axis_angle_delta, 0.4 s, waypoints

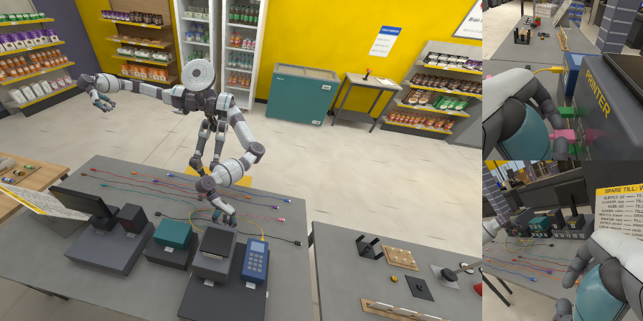R 444 -520 344, -20 74 -65, 96 26 0, 8, tips 24 38 133, 26 78 136, 9 55 93. L 998 434 118, 63 12 -77, 15 -99 -3, 3, tips 24 -41 134, 27 -72 136, 9 -56 79. Base. Camera 1443 536 1013, -74 -10 -67, -20 98 9

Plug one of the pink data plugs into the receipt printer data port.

right position: 0.1 0.0 0.0; gripper: 0.8; thumb: 0.0 0.0 0.0; index: 0.0 0.0 0.0; middle: 0.0 0.0 0.0
left position: -1.4 0.0 -0.3; rotation: -0.42 0.42 -0.81 0.5; gripper: 0.0; thumb: 0.4 -2.6 -1.4; index: 0.6 2.4 -1.6; middle: 0.0 0.0 0.0
